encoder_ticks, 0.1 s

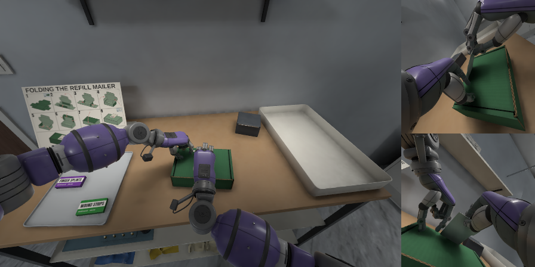R joints 29 18 -65 101 -72 -69 89, 476 -5 149, 87 -6 -50, 49 -3 87, 0, tips 16 44 122, 21 55 126, 4 55 125, -12 51 121. L joints 71 40 -81 81 103 -31 -43, 520 61 90, 11 -24 -97, -44 86 -26, 14, tips 15 -26 124, 15 -66 125, 6 -43 74, -10 -40 66. Torso joints 528. Base. Head 0 42. Camera 100 0 581, 74 0 -67, 0 -100 0
2379,2250,1303,3201,1227,1258,3066,0,16,44,122,21,55,126,4,55,125,-12,51,121,2851,2498,1126,2970,3220,1697,1557,14,15,-26,124,15,-66,125,6,-43,74,-10,-40,66,528,0,0,2048,2048,2526

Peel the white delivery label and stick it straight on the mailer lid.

2367,2246,1296,3185,1206,1251,3086,0,16,56,117,20,47,122,5,51,123,-12,50,121,2840,2494,1131,2959,3228,1699,1536,22,12,-19,125,15,-67,125,6,-43,74,-10,-40,66,527,0,0,2048,2048,2526
